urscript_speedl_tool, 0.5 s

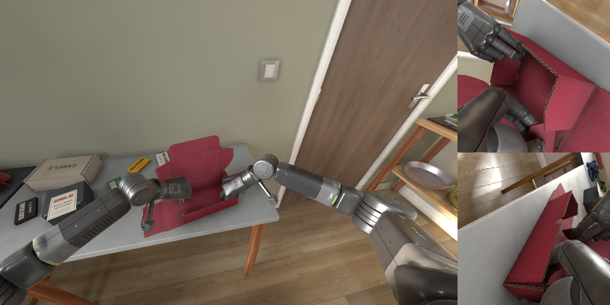R 18 567 418, -8 91 41, -92 8 -37, 13, tips 16 29 124, 23 58 124, 6 57 123, -10 43 58, -22 40 54. L -180 549 401, -21 85 49, -96 -8 -27, 0, tips 16 -40 123, 21 -55 125, 6 -49 124, -10 -43 56, -22 -42 51. Base. Head -14 37. Camera 1389, 1 63 77, 100 -1 0

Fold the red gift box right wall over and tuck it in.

speedl(in_tool([-0.012, -0.009, -0.018, 0.00, 0.00, 0.00]), a=5) # right
rq_move(255) # right
set_thumb([0.001, 0.016, -0.008]) # right
set_index([-0.001, -0.007, -0.003]) # right
set_middle([0.000, -0.004, -0.001]) # right
set_ring([0.000, 0.003, -0.007]) # right
set_little([0.000, 0.002, -0.004]) # right
speedl(in_tool([0.001, -0.002, 0.003, 0.00, 0.00, 0.00]), a=5) # left
rq_move(255) # left
set_thumb([0.000, 0.000, 0.000]) # left
set_index([0.000, 0.000, 0.000]) # left
set_middle([0.000, 0.000, 0.000]) # left
set_ring([0.000, 0.000, 0.000]) # left
set_little([0.000, 0.000, 0.000]) # left
set_base([0.000, 0.000, 0.000])
set_head([0.00, 0.00])
